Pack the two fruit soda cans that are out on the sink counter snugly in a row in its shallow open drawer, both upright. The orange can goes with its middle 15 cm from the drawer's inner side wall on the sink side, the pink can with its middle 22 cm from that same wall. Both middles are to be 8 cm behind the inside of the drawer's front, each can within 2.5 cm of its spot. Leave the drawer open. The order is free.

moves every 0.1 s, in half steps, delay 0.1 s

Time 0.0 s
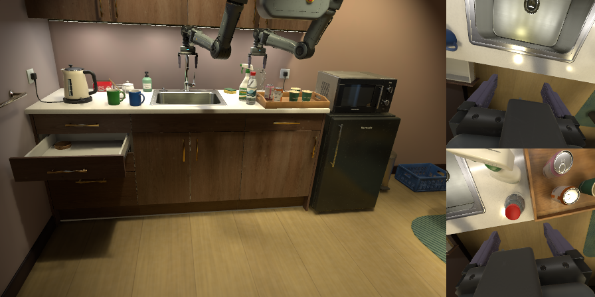C523 R559566757500600500599500516094e618528691 L445567733500600500599500516094e497531663

hold
R498504496502498500500 L510504499
R498512486506494501500 L525508495502498500500
R497522473512490503500 L545516491504498500500
R496532465516484504500 L564524485506496501500
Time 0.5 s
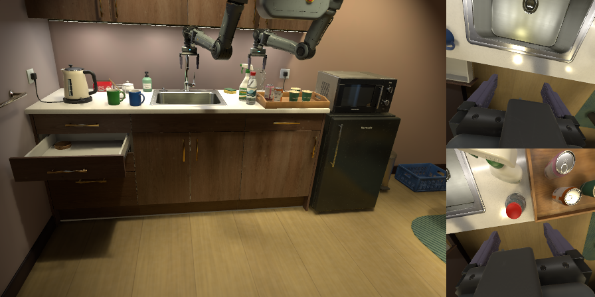C523 R559567755499600503598500519094e619529690 L448568733500600501599500517094e499532661

R496540463520482504500 L576530484508496501500
R498546466519482506500 L584532483508496501500
R499548470519482506500 L586530484508496501500
R501550476519480508500 L586530484508494503500
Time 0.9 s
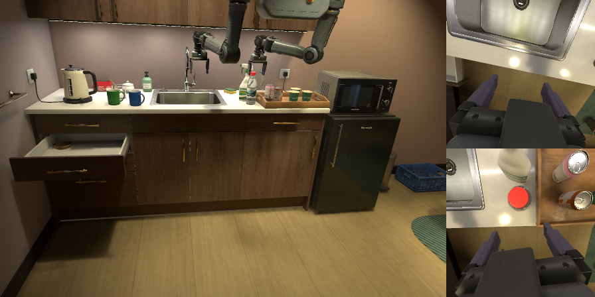C523 R558576748494598517595500532094e629533682 L466574729499600507598500520094e510535651

R504550482517482508500 L580530483508494503500
R505546489515484508500 L574528484508496501500
R505538494513486508500 L558520488506498501500
R504526498509490505500 L539514492504498500500
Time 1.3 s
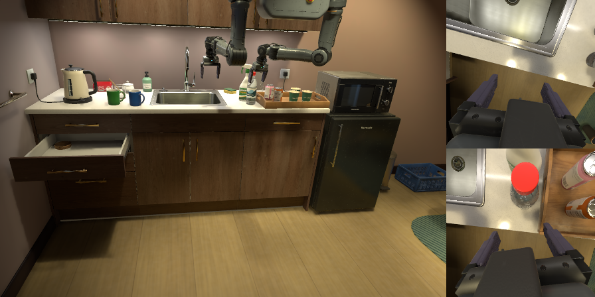C523 R559587744486595528590500544094e640535678 L483581726497599512597500523094e518536638

R502514500 L521508496
hold
R500502500
hold
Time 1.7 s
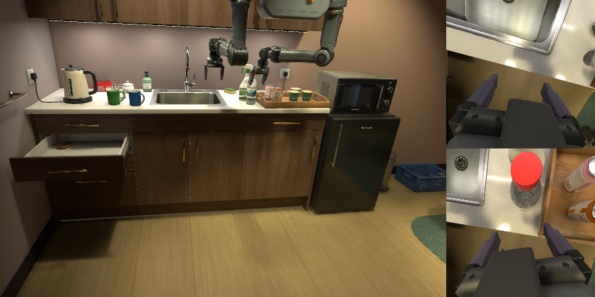C523 R559590744484594531588500547094e643535677 L487582725496599514597500524094e520535634

R500500500
B501497501
B502488504
B504475509
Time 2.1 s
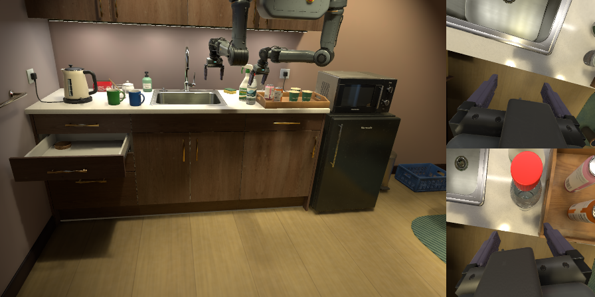C523 R559590744484594530588500547094e644535677 L487582725496599514597500524094e520535634

B506463513
B507453517
B509446520
B510441521
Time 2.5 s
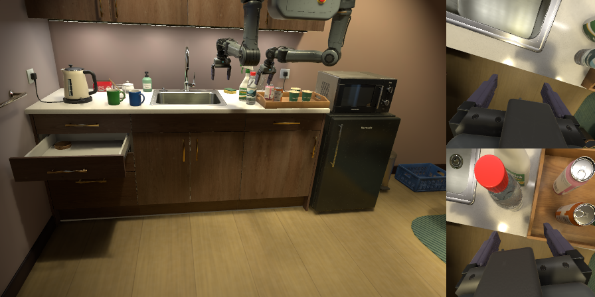C523 R572590749482594530586500551094e657535685 L501582726496599513596500529094e535535636

B511438522
B511438523
B510440522
B509445520
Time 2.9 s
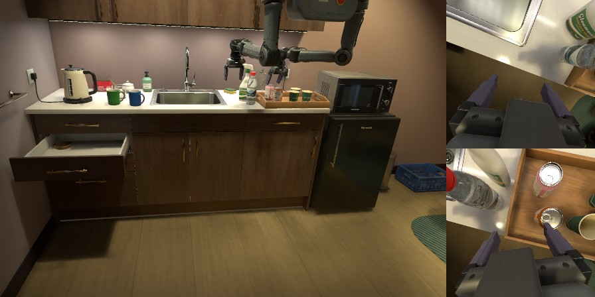C523 R591590758481594529582500557094e679535699 L521582730495599513594500535094e561535643

B508452517
B507461514
B505471511
B502483507
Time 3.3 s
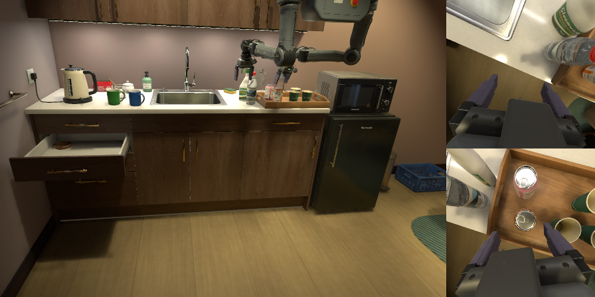C523 R605590765479594527579500561094e697535711 L537582734494599513592500540094e582535649

hold
hold
hold
hold
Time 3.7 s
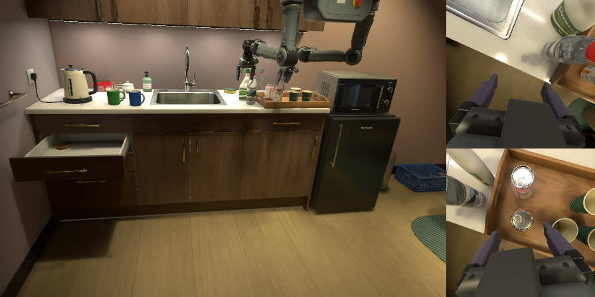C523 R606590765479594527579500562094e700535714 L538582734494599513591500540094e586535650

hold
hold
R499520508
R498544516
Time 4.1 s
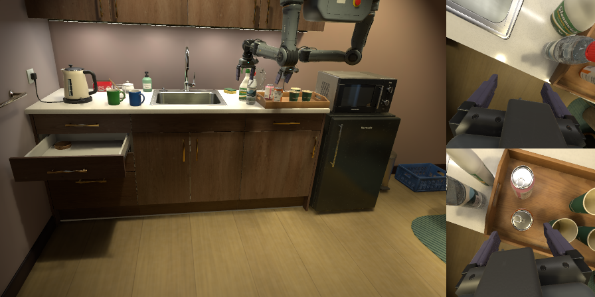C523 R606590766479594527579500561094e700535714 L538582734494599513591500540094e586535650

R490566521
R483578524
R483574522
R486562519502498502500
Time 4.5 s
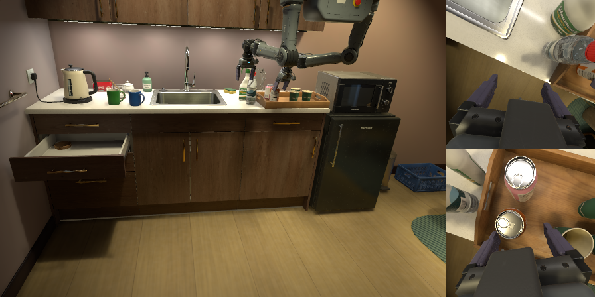C523 R603605771479594527579500561094e695535715 L538582734494599513591500540094e586535650

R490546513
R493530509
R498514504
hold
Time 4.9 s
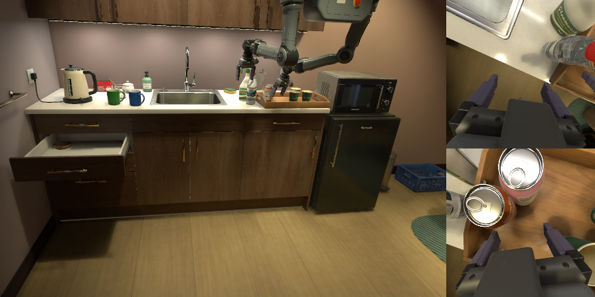C523 R601615773478594528578500562094e689534718 L538582734494599513591500540094e586535650

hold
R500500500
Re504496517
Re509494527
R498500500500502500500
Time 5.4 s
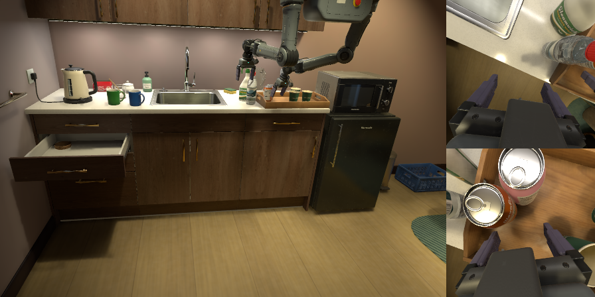C523 R601615773478594528578500562094e690533719 L538582734494599513591500540094e586535650

R491500495500508500500
R479498492500514500500
R471498493500520500500
R466498496500526500500
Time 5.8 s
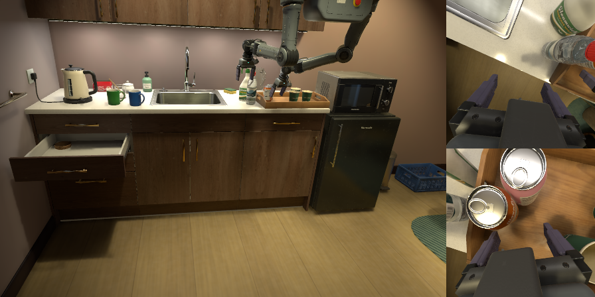C523 R599614773480594529582500557094e688533721 L538582734494599513591500540094e586535650

R463498506500528500500
R466498518500528500500
R475498525500522500500
R483498528500516500500e464484520
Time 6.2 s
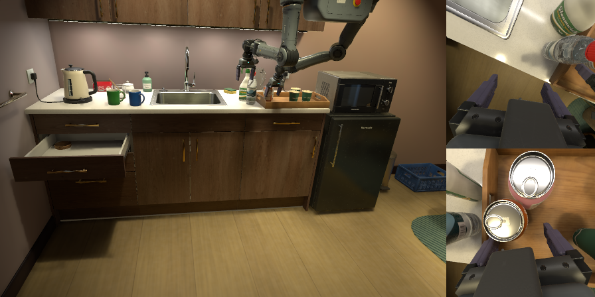C523 R592614774486594532592500540094e676530721 L538582734494599513591500540094e586535650

R489500527500512498500e473484523
R493500523500508500500e482488518
R496500516500504500500e490492513
R499500508e495494509
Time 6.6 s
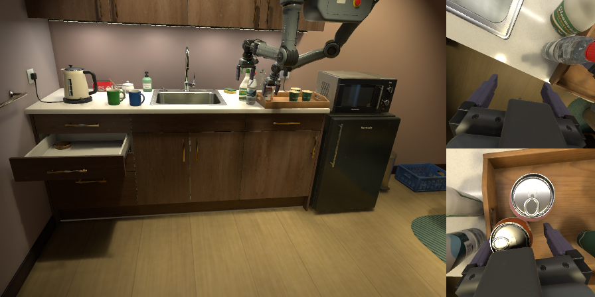C523 R589614780489594534595500530094e669527725 L538582734494599513591500540094e586536650

hold
R500500500
hold
hold
R494498503502502500483
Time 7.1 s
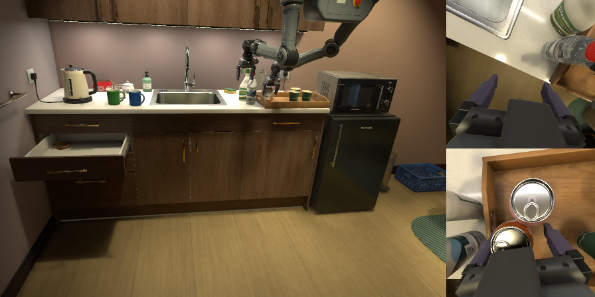C523 R589614781490594534595500530094e669526727 L538582734494599513591500540094e586535650

R487496505502504502500
R485494504500504502500e491492511
R492498503e494492515
R494498503
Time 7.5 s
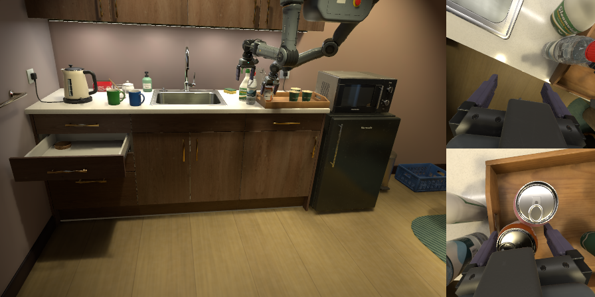C523 R586613781490593535596500528090e667525728 L538582734494599513591500540094e586535650

R494500501
hold
hold
hold
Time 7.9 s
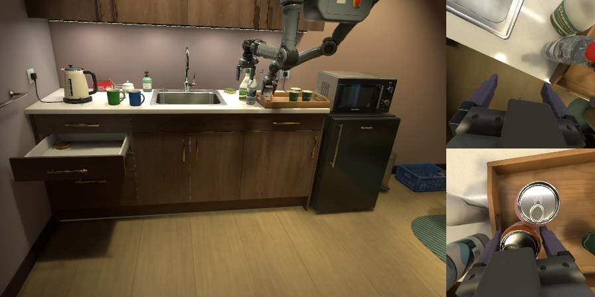C523 R585613782490593534596500527077e666524729 L538582734494599513591500540094e586536650

R498500500500500500495
hold
R500498500
hold
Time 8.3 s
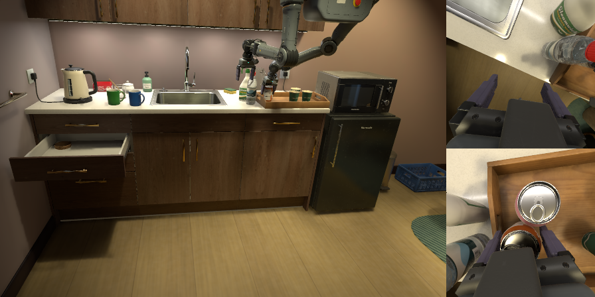C523 R585613782490593534596500527077e665524729 L538582734494599513591500540094e586536650

hold
R500502500500500500495
hold
R500502500500500500495
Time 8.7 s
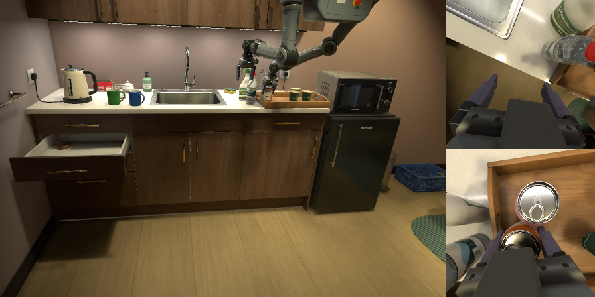C523 R585613782490593534596500527068e666524729 L538582734494599513591500540094e586536650

hold
hold
R500500500 L502500498
R502490498 L513498495502500500500
R504478498 L527498493504502500500
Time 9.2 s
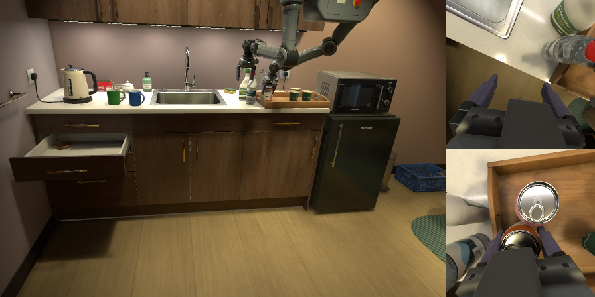C523 R585613782490593534596500527068e666524729 L539582734494599513591500540094e586536650

R508464497 L545498491506502503500
R515454492 L555496490508504503500
R524452485500498500500 L559498493508504503500
R532454482 L559500499508502503500
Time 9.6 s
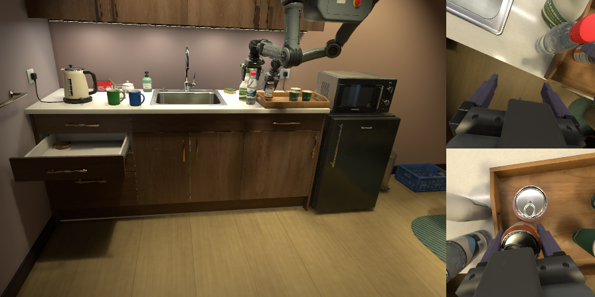C523 R588605780490593534596500528068e672527728 L549581732493598518592500538094e590534642

R538458480500498500500 L554500504508502503500
R543458477500496500500 L553500508508504503500
R549460475500496500500 L553502512506504503500
R555460472500494500500 L551504516506504503500
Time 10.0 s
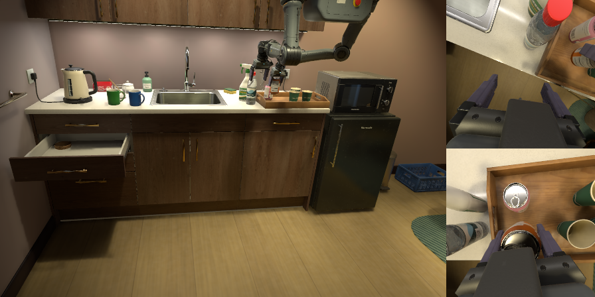C523 R597595775489593534595500530068e686531726 L561581733491597523593500536094e586532634

R562460471500494500500 L550506524508502503500
R568460469500494500500 L551508530508502501500
R572460470500494498500 L548508538508504501500
R578460471500492498500 L549510546510504503500
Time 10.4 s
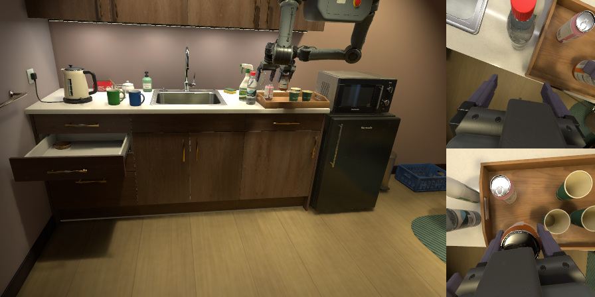C523 R611587768487593534594501534068e702533723 L572583738489595529594500534094e576532634

R584460471500492500500 L548512558510504503500
R590460474500492500500 L546514570510506503500
R589460480500492500500 L549518582512506503500
R584460487500494500500 L544520590514506504500
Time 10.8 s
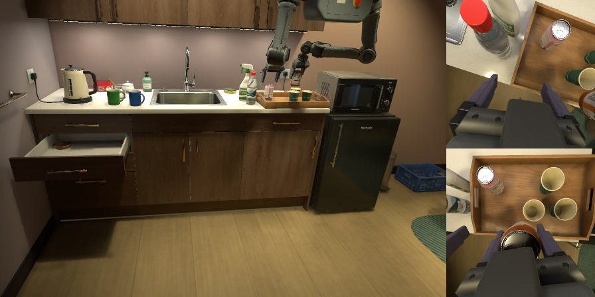C523 R630578762485593533591500540068e721532716 L583586752488592536595500531094e571534644

R573464496500496500500 L536522595514506504500
R562468507502496500500 L531522598514506504500
R547472515502496500500 L525520597514506504500
R536476520 L520520589514506504500
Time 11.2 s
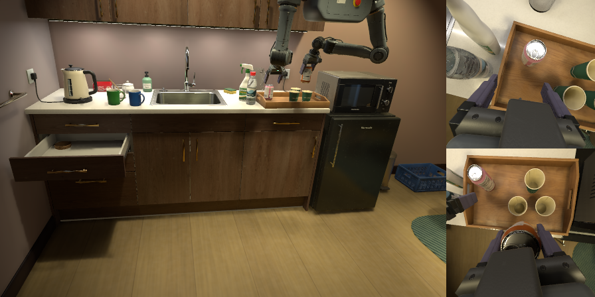C523 R646571762484593533590500544068e732529700 L591591773487588546596500527094e578536660

R524482519 L512516568510504501500
R512488515 L507510543506502501500
R505494509 L502504520
L499500506
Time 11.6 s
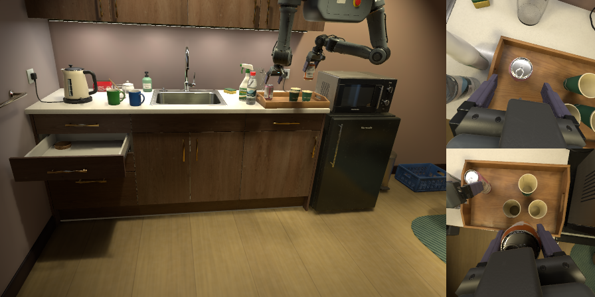C523 R650567765484593533590500545068e728530690 L593594786487585551597500525094e583535671

L500500500
hold
L500502502
L495510509
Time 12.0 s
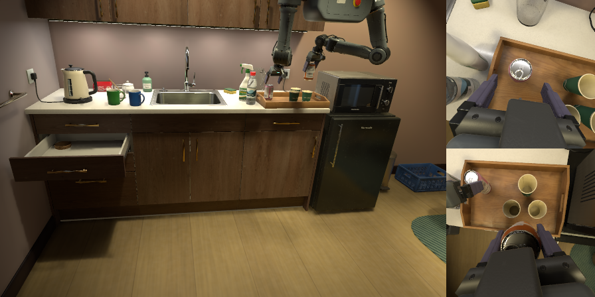C523 R650567765484593533590500545068e728530690 L593594787487585552597500524094e583535672

L492520519
L489536527500502500500
L488548531
L490550533
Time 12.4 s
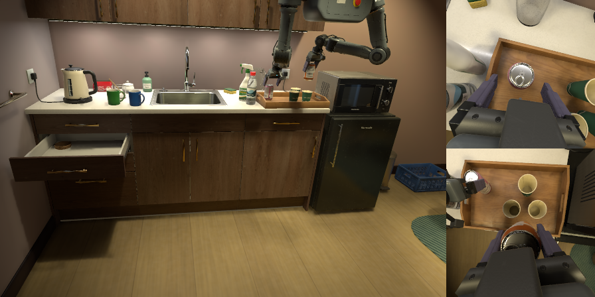C523 R650567765484593533590500544068e728530690 L591600791487585552597500524094e584535675

L494548532500502498500
L495542526
L494534519
L496524516
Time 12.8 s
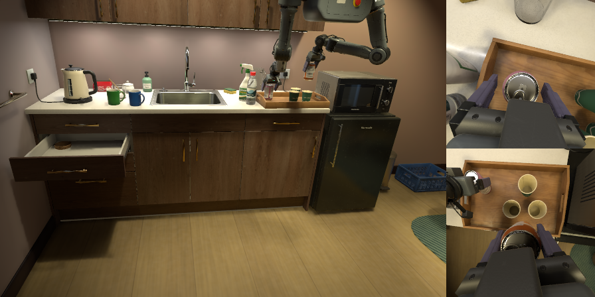C523 R650567766484593533590500544068e728530690 L590610798488585552597500523094e586532685

L499516512
hold
L498502500
hold
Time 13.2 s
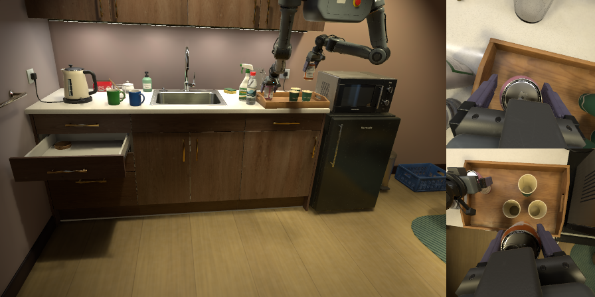C523 R650567765484593533590500544068e728530690 L589613800488585552597499523094e587531689

hold
L500500500502500500495
hold
hold
hold
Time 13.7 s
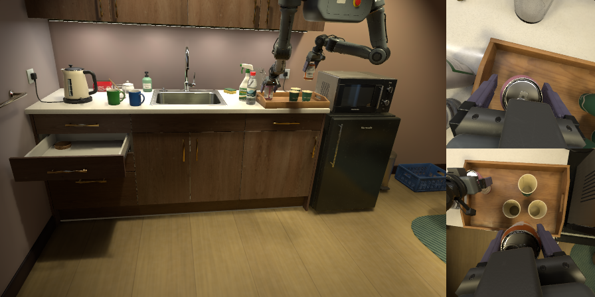C523 R650567765484593533590500544068e728530690 L589613799488584552597499523094e587531689

L500500502500500502495
hold
L502500500500500500495
L500500500
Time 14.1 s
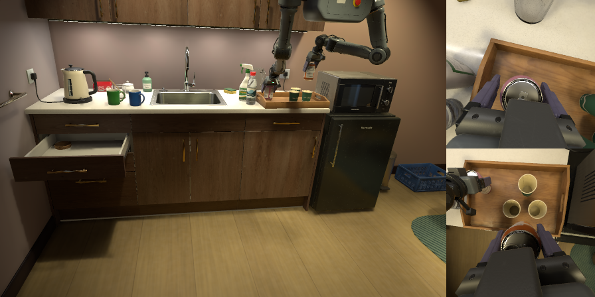C523 R650567765484593533590500544068e728530690 L589613800488584552597500523084e587531689

L500500500500500500495
hold
L500500500500500500495
hold
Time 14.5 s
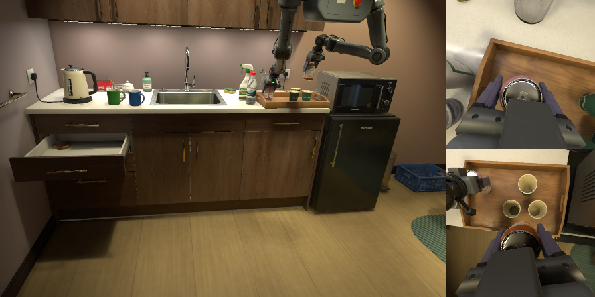C523 R650567765484593533590500544068e728530690 L589613800488584552597500523074e587531689

L500500500500500500495
hold
L500498500
L500486500
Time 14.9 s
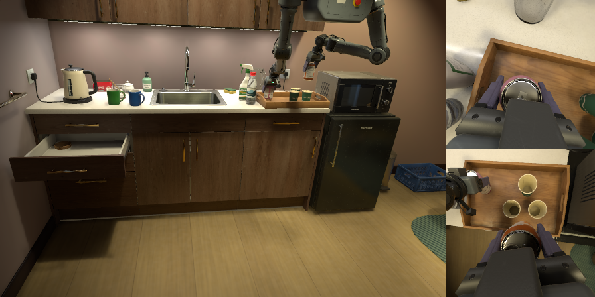C523 R650567765484593533590500544068e728530690 L589613800488584552597500523069e587531689

L500470498
L499452490
L500442478
L502440464
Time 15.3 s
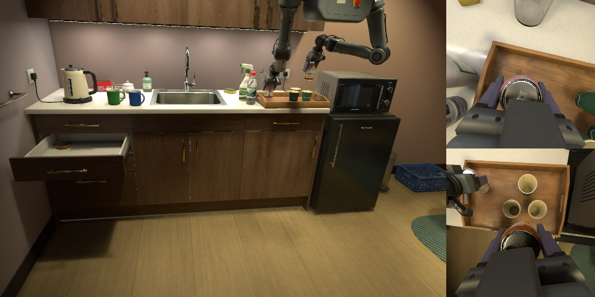C523 R650567766484593533590500544068e728530690 L589608798488584552597500523069e586532685

L501444454500502500500
L501450442
L497454433
L497458423500502500500
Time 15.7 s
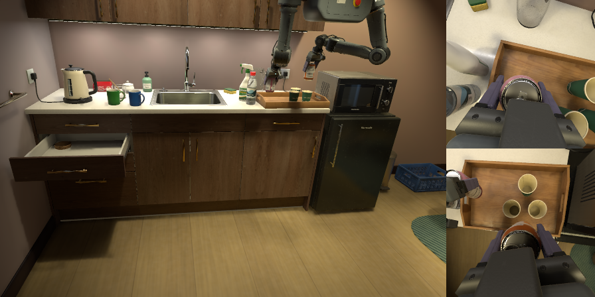C523 R650567765484593533590500545068e728531690 L590595788488584552598500522069e583535672

L494460415
L488462406500502502500
L485464404500504502500
L478464407
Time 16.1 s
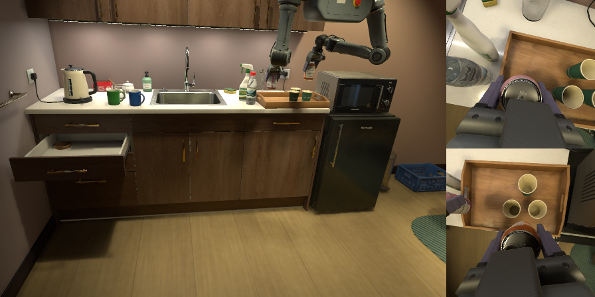C523 R650567765484593533590500545068e728531690 L588586769489584552598500521069e576536653

L475462417
L475468439500500500500
L478476463
L487486487
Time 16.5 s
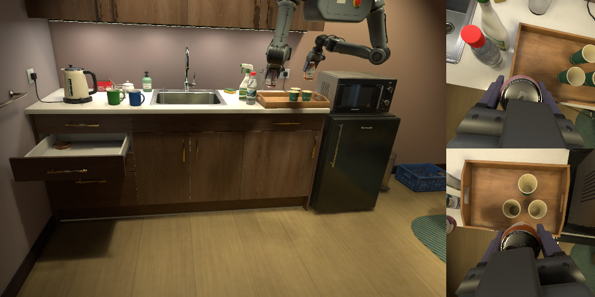C523 R650567765484593532590500545068e728530690 L584579751490585552598500519069e569532636

hold
hold
L498500500
hold
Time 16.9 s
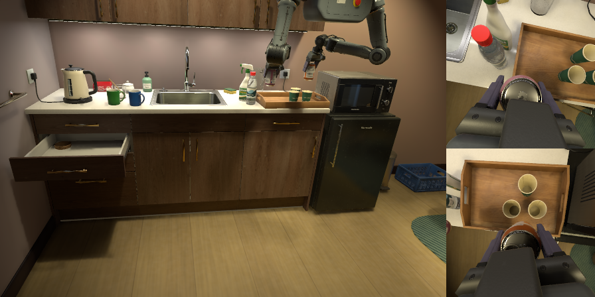C523 R650567765484593533590500544068e728530690 L582577749489585552598500519069e569531634

L500498500
B500501500
B500504501
B501509504
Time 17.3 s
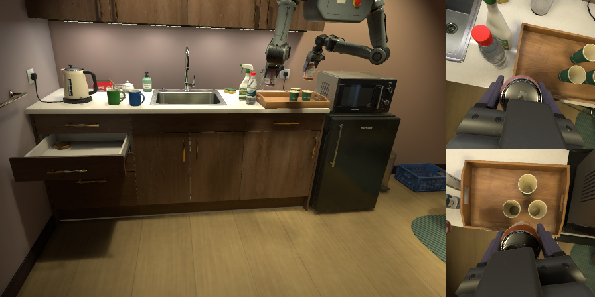C523 R650567765484593533590500545068e728530690 L582577749489584552598500519069e568531634

B502516506
B502524509
B503530511
B503536514
